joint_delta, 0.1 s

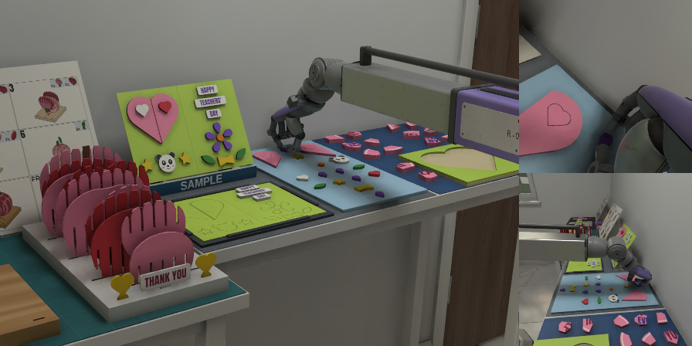R joints 22 88 311 8 -51 -13, 898 -298 2, 0 0 -100, 98 -20 0, 0, tips 18 32 104, 18 63 105, 7 31 72, -8 28 66, -17 31 57. Torso joints 546. Base. Camera -221 1232 601, 58 -75 -33, -78 -62 2

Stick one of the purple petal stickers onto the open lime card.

R498506497498494503500t500505498i501495498m500500499r500500497l500501500 B500500500
